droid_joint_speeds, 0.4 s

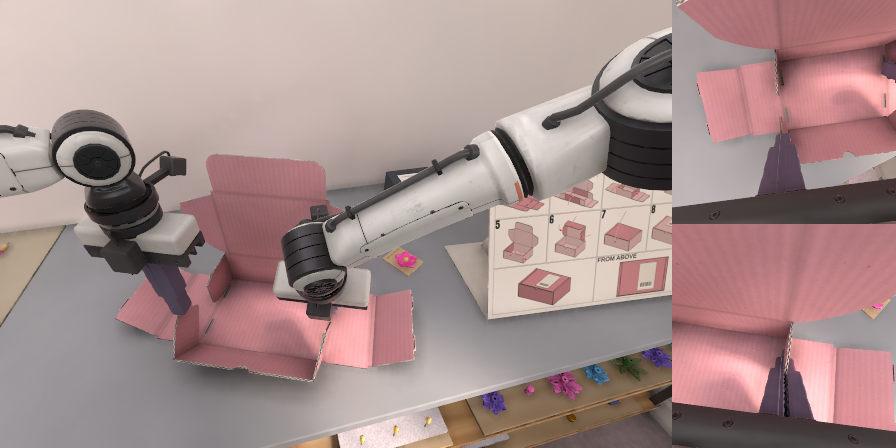R joints 106 3 -124 99 77 -62 111, 484 -8 21, 39 -7 -92, -18 -98 0, 2. L joints 101 49 -101 107 96 -85 46, 443 222 100, 0 0 -100, -19 -98 0, 0. Torso joints 302. Base. Camera 153 -4 500, 76 -3 -65, -4 -100 0

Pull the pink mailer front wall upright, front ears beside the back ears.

[0.00, 0.00, 0.00, 0.00, 0.00, 0.00, 0.00, 0.98, -0.09, -0.16, 0.01, -0.29, -0.03, 0.04, -0.13, 1.00, -0.001, 0.000, 0.000, 0.000]
